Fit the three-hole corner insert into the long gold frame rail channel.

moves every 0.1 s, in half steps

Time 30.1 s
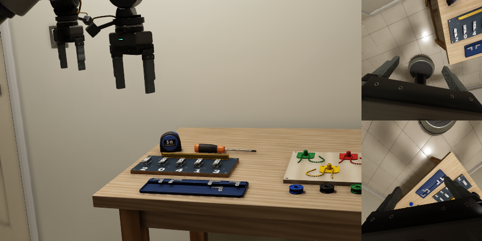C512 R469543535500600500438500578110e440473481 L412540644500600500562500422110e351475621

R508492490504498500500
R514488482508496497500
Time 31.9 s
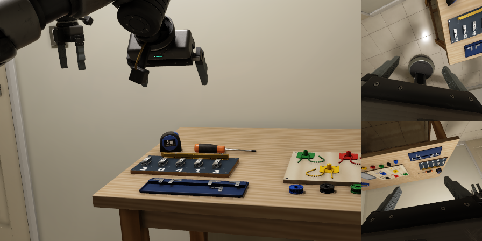C512 R494535498517564575402502521110e428504415 L412540644500600500562500422110e351475621

R537534515544466449500e509642471
R543546528540468443500
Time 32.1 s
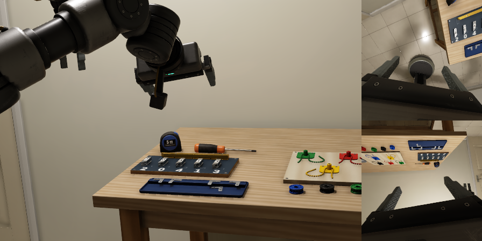C512 R497537499518553583402513513110e429518412 L412540644500600500562500422110e351476621

R548566541533472440500e526640510
R548586547521476442500e532620528
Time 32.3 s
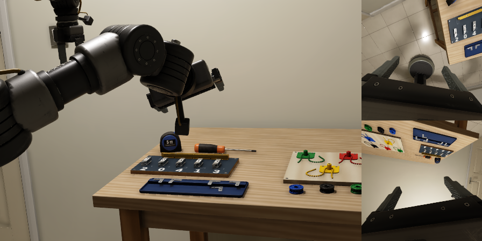C512 R502546503518536591407536504110e431531412 L412540644500600500562500422110e351476621

R538600554507476445500e534600544
R527608561498476447500e536576549
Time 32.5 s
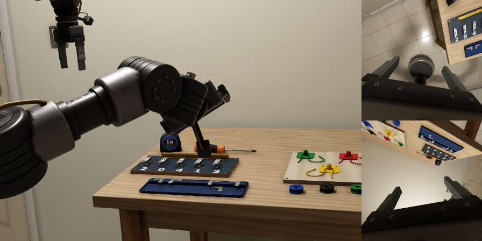C512 R506556509517531593415553498110e434542416 L412540644500600500562500422110e351476621

R516606567492474449500e535556553
R506606576488472450500e537544558
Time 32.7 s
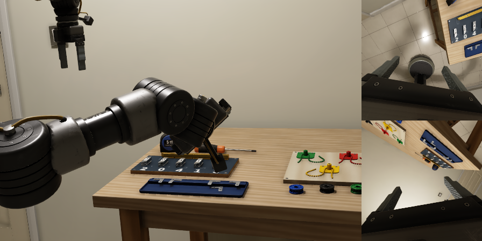C512 R507566516513531594426566488110e438548421 L412540644500600500562500422110e351475621

R499600582485468446500e538536565
R493592588484466444500e540526568
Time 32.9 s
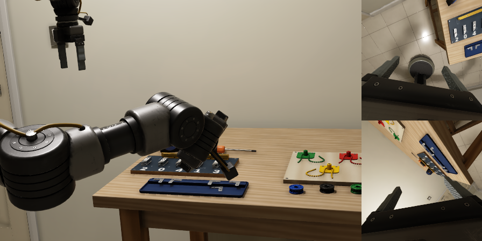C512 R507576524509534593441577477110e442552428 L412540644500600500562500422110e351475621

R487582590484464444500e539516570
R485574591485460442500e539506574 L497500501
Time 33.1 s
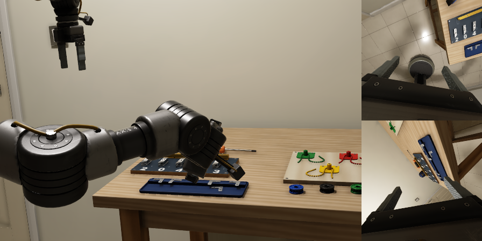C512 R506582531505537593455584469110e446553435 L412540644500600500562500422110e351475621

R485564586483458439500e538498576
R487556581483458439500e536492577
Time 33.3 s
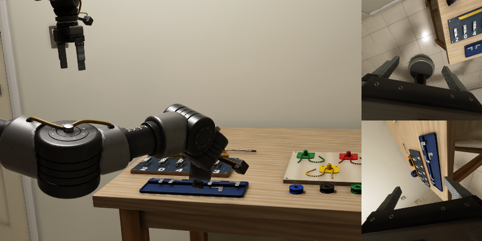C512 R505590542499543590484589457110e450554443 L412540644500600500562500422110e351476621

R487546575483458439500e533480574
R490540567482456439500e532472575
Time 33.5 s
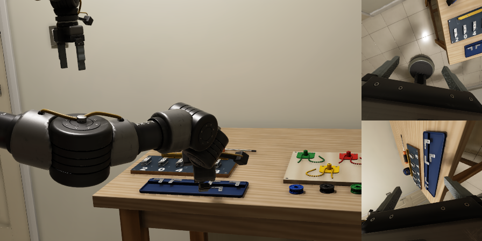C512 R504595549495548587509587452110e453552450 L412540644500600500562500422110e351475621

R496530559482456439500e527464571
R499522549482458439500e524464564
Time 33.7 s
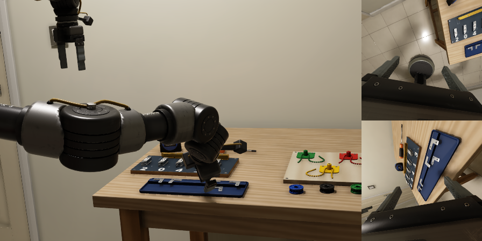C512 R503598555493555583534580450110e456549457 L412540644500600500562500422110e351475621

R505514541483458441500e517456559
R511508530482458443500e514452557
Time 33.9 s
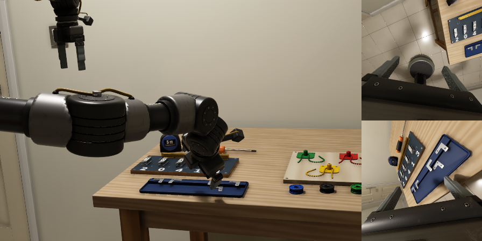C512 R504599558493562578556567452110e458545463 L412540644500600500562500422110e351476621

R519500523481460445500
R521494517482464448500
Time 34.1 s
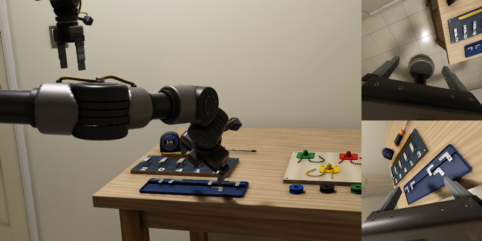C512 R506599560494568574574552457110e460540469 L412540644500600500562500422110e351475621

R523490512483466452500
R526488506483468456500
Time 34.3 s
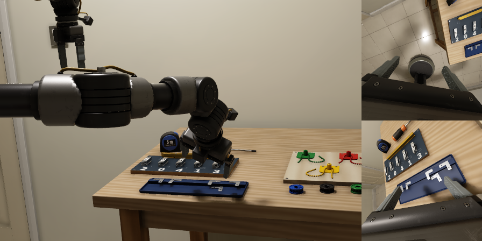C512 R509598561497572569586537464110e460536473 L412540644500600500562500422110e351475621

R529482503483470461500e503452540
R529482499485474464500e501456530
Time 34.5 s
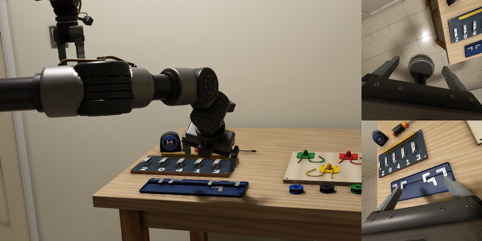C512 R511596561500576565593524472110e461532477 L412540644500600500562500422110e351476621

R527480498487476469500e500460526
R523482496489482474500 Le500498500
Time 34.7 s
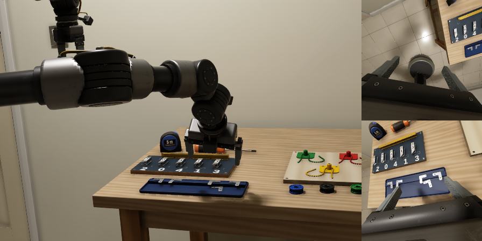C512 R513595561503578562596515477110e461528479 L412540644500600500562500422110e351475621

R519482495489484478500
R517482496492488482500
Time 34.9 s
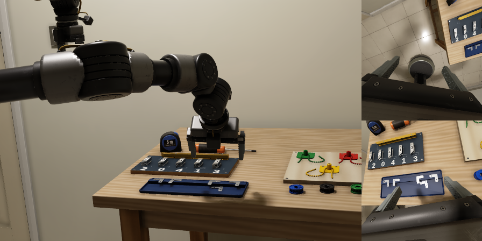C512 R516593561506580560598507482110e461525481 L412540644500600500562500422110e351475621

R510490497494492487500
R507492499497496492500 L500500500
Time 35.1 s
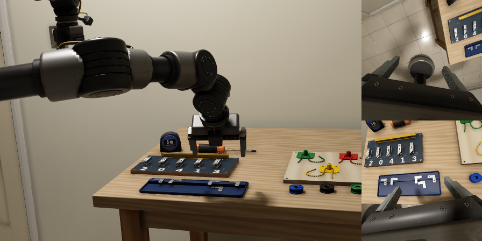C512 R517592560508581558599501485110e461523482 L412540644500600500562500422110e351475621

hold
hold
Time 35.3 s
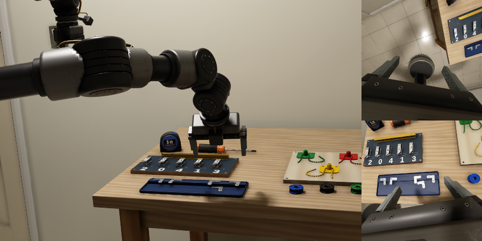C512 R517591560508581558599500486110e460523482 L412540644500600500562500422110e351475621

hold
R500516500500500500460
R500534500500500500460
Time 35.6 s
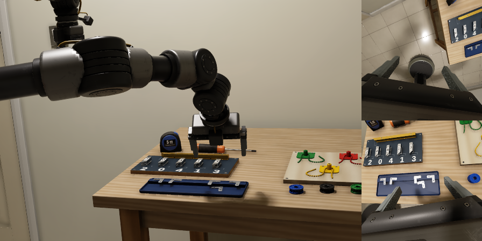C512 R517592560508581558599500486110e461523482 L412540644500600500562500422110e351475621

R500560500500500500460
R500572500500500500460
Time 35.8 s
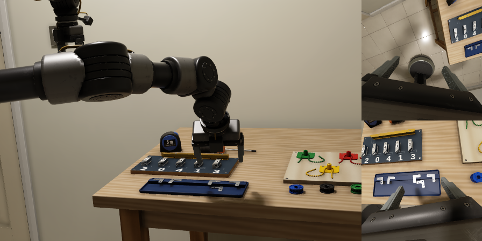C512 R517597560508581558599500486087e461526483 L412540644500600500562500422110e351475621

R498574499500500500460
R498560499500500500460
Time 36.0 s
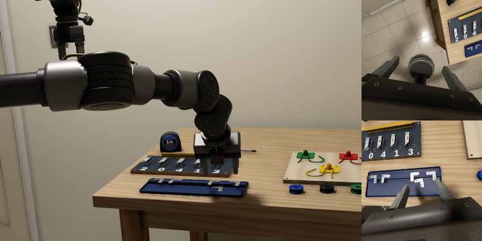C512 R517605560508581557599500486059e461531483 L412540644500600500562500422110e351475621

R498544499500500500466
R500528500
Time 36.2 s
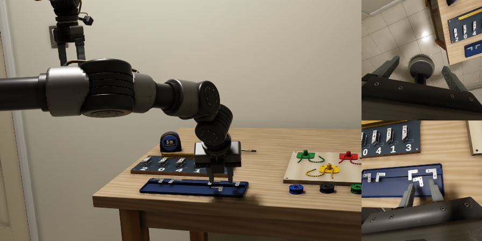C512 R517609560508582557599500486037e461534484 L412540644500600500562500422110e351475621

hold
R500504500
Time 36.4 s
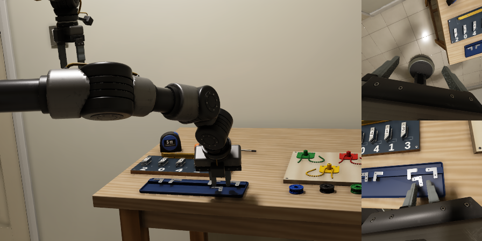C512 R517612560508581557599500486025e461535485 L412540644500600500562500422110e351475621

hold
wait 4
R499504508
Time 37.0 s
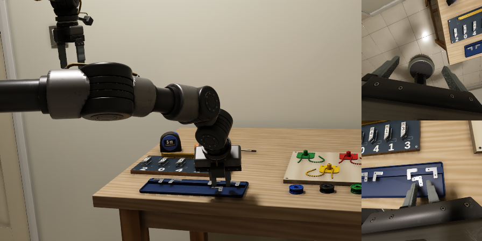C512 R517612560508581557599500486025e461535485 L412540644500600500562500422110e351475621

R498510516501502498500
R495516522
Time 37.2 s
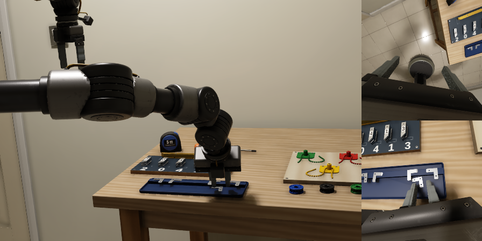C512 R517612561508581558599500486025e461536486 L412540644500600500562500422110e351475621

R497516518
R499512513
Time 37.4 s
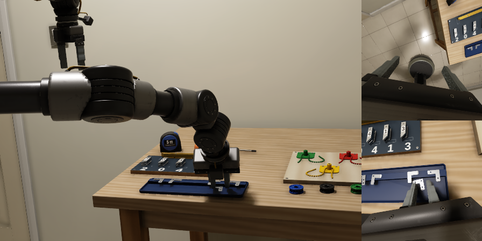C512 R517614563509581558599500485025e461537487 L412540644500600500562500422110e351475621

R501510509
R500506504
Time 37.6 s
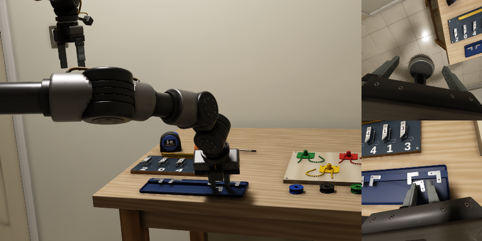C512 R517615564509581558599500485025e461538488 L412540644500600500562500422110e351475621

hold
hold
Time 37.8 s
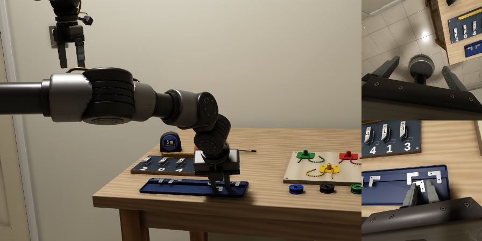C512 R517615565509581558599500485024e460538489 L412540644500600500562500422110e351475621

R500502500500500500476
hold
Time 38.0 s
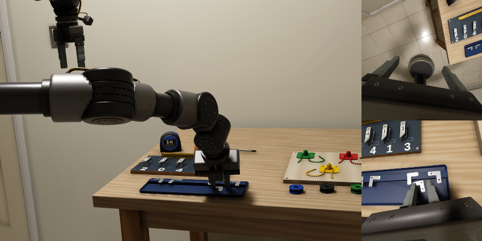C512 R517615565509581558599500485019e460538489 L412540644500600500562500422110e351475621

hold
hold
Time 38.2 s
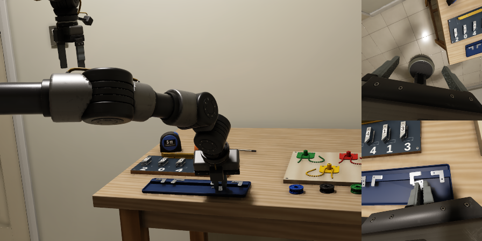C512 R517615565509581558599500485009e460538489 L412540644500600500562500422110e351475621

hold
R502496494
R503488493
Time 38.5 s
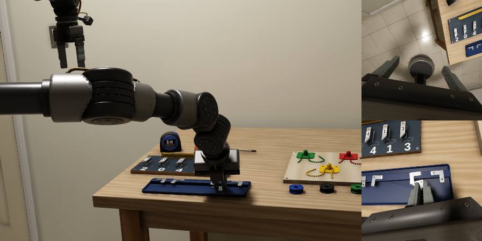C512 R517615564509581558599500485009e460538489 L412540644500600500562500422110e351475621

R505474493
R501466496
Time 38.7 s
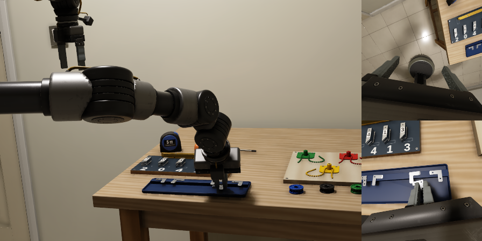C512 R517613564509581558599500485009e461536488 L412540644500600500562500422110e351475621

R501460498
R500460500
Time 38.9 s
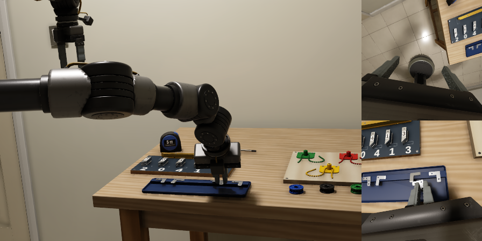C512 R518611563509581558599499485009e461534487 L412540644500600500562500422110e351475621

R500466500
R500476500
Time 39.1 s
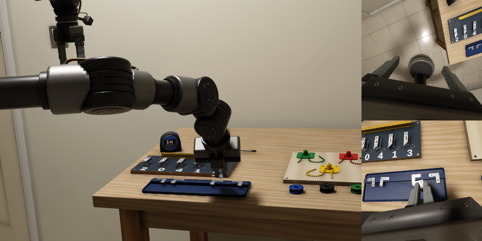C512 R518606563509581558599499485009e461532486 L412540644500600500562500422110e351475621

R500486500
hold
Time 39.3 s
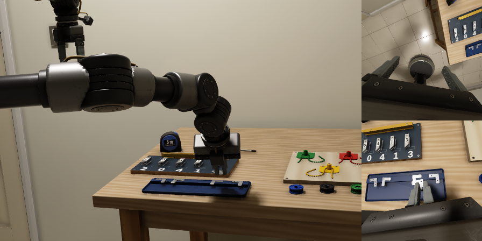C512 R518605563509581558599500485009e461531486 L412540644500600500562500422110e351475621

hold
hold
